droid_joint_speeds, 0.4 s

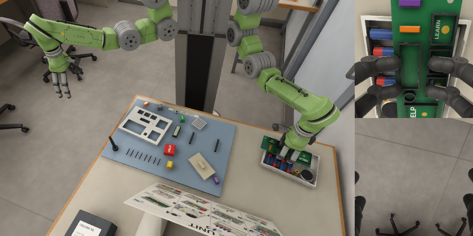R joints 52 -17 95 39 109 161 51, 335 -521 947, 0 0 -100, 99 11 0, 126, tips 18 -74 147, 18 74 147, -18 74 147, -18 -74 147. L joints 29 -13 76 45 54 -139 8, 458 399 851, 0 -1 -100, -96 28 0, 29, tips 19 23 130, 18 -22 130, -18 -22 130, -18 22 130. Torso joints 665. Base. Camera 908 64 1579, -59 -12 -80, -18 98 0

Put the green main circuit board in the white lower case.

[0.00, 0.00, 0.00, 0.00, 0.00, 0.00, 0.00, 0.00, 0.000, 0.000, 0.000, 0.000, 0.000, 0.000, 0.000, 0.000, 0.000, 0.000, 0.000, 0.000, 0.18, 0.15, -0.21, -0.01, -0.09, 0.12, -0.30, 0.89, 0.000, 0.000, 0.000, 0.000, 0.000, 0.000, 0.000, 0.000, 0.000, 0.000, 0.000, 0.000, 0.000, 0.000, 0.000, 0.000]
